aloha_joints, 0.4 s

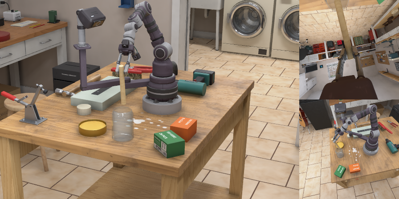R joints -49 -26 -85 111 13 18 -27, 248 -254 1111, 68 -40 -61, 51 86 0, 16. Camera 1873 -749 1629, -88 32 -35, 34 94 1
[-0.850, -0.450, -1.477, 1.929, 0.220, 0.316, -0.472, 0.18]

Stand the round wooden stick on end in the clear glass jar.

[-1.140, -0.660, -1.814, 2.141, 0.245, -0.104, -0.599, 0.00]
